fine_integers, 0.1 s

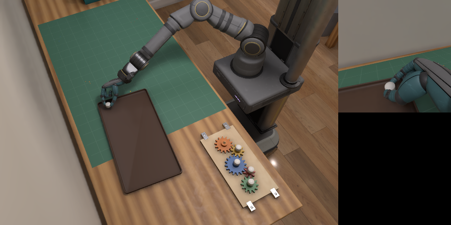R 702 -73 35, 45 60 -66, 80 -61 0, 8, tips 13 25 104, 13 54 105, 5 38 52. Base. Camera 784 670 1010, -24 -50 -83, -89 45 -1
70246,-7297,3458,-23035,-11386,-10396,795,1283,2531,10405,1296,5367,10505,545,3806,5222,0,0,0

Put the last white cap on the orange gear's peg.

66826,-3257,7415,-23065,-11353,-10412,0,1373,3191,10259,1390,4684,10315,544,3809,5213,-3,2,0
